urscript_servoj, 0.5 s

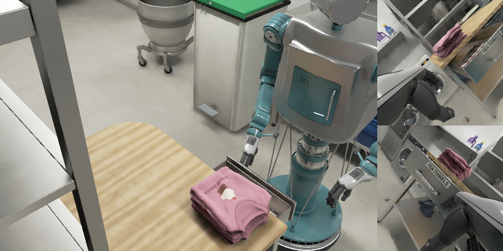R joints -18 17 -27 109 -22 -24 29, 343 -114 681, 31 11 -94, 89 31 33, 96, tips 15 -12 123, 21 105 124, 4 107 126. L joints -32 47 1 137 9 -41 34, 350 283 818, 25 -5 -97, -95 19 -26, 60, tips 15 -9 124, 21 -84 125, 4 -84 125. Torso joints 291. Base. Camera 1332 577 1848, -54 -57 -62, -73 68 0
servoj([-0.3157, 0.2958, -0.4651, 1.9017, -0.3869, -0.4275, 0.5037]) # right
rq_move(0) # right
set_thumb([0.015, -0.012, 0.123]) # right
set_index([0.021, 0.105, 0.124]) # right
set_middle([0.004, 0.107, 0.126]) # right
servoj([-0.5506, 0.8271, 0.0114, 2.3997, 0.1594, -0.7112, 0.5937]) # left
rq_move(96) # left
set_thumb([0.015, -0.009, 0.124]) # left
set_index([0.021, -0.084, 0.125]) # left
set_middle([0.004, -0.084, 0.125]) # left
set_torso([0.291])
set_base([0.000, 0.000, 0.0000])

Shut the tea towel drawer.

servoj([-0.2497, 0.1757, -0.3970, 1.7628, -0.4603, -0.3166, 0.5184]) # right
set_middle([0.003, 0.109, 0.125]) # right
servoj([-0.5492, 0.8273, 0.0106, 2.3991, 0.1599, -0.7117, 0.5936]) # left
rq_move(95) # left
set_thumb([0.015, -0.010, 0.124]) # left
